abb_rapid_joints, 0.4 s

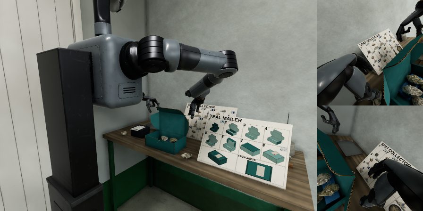R joints 73 53 -90 90 74 -27 36, 665 -81 237, -7 18 -98, 87 50 3, 64, tips 17 7 124, 27 87 125, 6 87 125, -13 40 66. L joints 54 73 -83 80 -24 21 125, 637 237 241, 3 -38 -93, -90 39 -19, 55, tips 17 -11 124, 27 -82 125, 6 -83 125, -13 -40 66. Torso joints 857. Base. Camera -345 -585 501, 77 61 -18, 62 -78 -1
T_ROB_R: MoveAbsJ [73.3,52.9,-90.1,90.2,73.8,-27.1,35.7], vmax, fine, tool0;
T_ROB_R: g_MoveTo 63.8;
T_ROB_R: Set_thumb [16.6,6.7,124.0];
T_ROB_R: Set_index [27.2,86.9,125.2];
T_ROB_R: Set_middle [5.6,87.3,125.0];
T_ROB_R: Set_ring [-13.1,40.3,66.4];
T_ROB_L: MoveAbsJ [53.8,72.6,-82.7,80.5,-23.8,20.9,125.0], vmax, fine, tool0;
T_ROB_L: g_MoveTo 54.7;
T_ROB_L: Set_thumb [16.7,-11.3,124.0];
T_ROB_L: Set_index [26.8,-82.5,124.6];
T_ROB_L: Set_middle [5.6,-82.6,124.5];
T_ROB_L: Set_ring [-13.1,-40.0,66.3];
Set_torso [856.5];
Set_base [0.0,0.0,0.0];

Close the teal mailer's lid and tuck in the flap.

T_ROB_R: MoveAbsJ [73.2,53.2,-90.1,90.6,73.4,-27.1,36.1], vmax, fine, tool0;
T_ROB_R: g_MoveTo 64.2;
T_ROB_R: Set_thumb [16.7,6.6,124.0];
T_ROB_R: Set_index [27.7,87.0,125.2];
T_ROB_R: Set_middle [5.6,87.5,125.1];
T_ROB_R: Set_ring [-13.1,40.3,66.5];
T_ROB_L: MoveAbsJ [61.9,62.5,-90.4,60.6,-23.0,39.1,128.4], vmax, fine, tool0;
T_ROB_L: g_MoveTo 63.3;
T_ROB_L: Set_thumb [16.8,-6.6,124.0];
T_ROB_L: Set_index [27.6,-85.8,124.5];
T_ROB_L: Set_middle [5.6,-86.0,124.5];
T_ROB_L: Set_ring [-13.2,-40.0,65.9];
